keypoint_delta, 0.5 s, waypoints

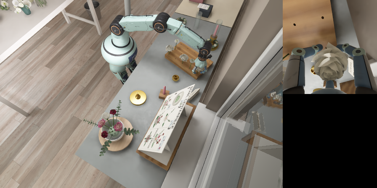R 382 1155 862, 0 100 0, 3 0 -100, 41, tips 0 -30 146, 24 14 145, -24 14 145. Base. Camera 1236, -6 87 50, 100 7 0

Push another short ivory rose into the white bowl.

R500501500500501483499501517t500513501i490495502m510495502
